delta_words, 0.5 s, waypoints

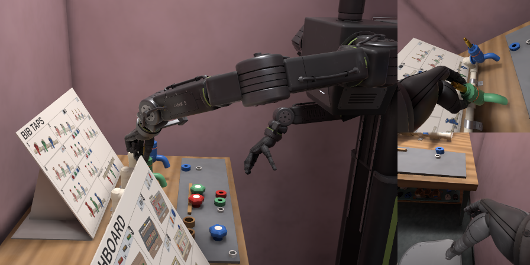R 230 595 1327, 8 84 -53, -88 31 36, 81, tips 13 -10 103, 18 89 104, 3 90 105, -11 90 102, -24 88 86. L -139 451 1048, -1 100 0, 59 1 -81, 19, tips 4 -26 102, 19 -60 106, 5 -55 104, -9 -36 47, -19 -35 43. Camera 570, 1 33 94, 100 -3 0

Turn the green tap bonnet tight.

R right 2 away 1 tipaway 0 L right 6 away 4 cw 1 close 1t498500500i500499500m500499500r500500500l500500500
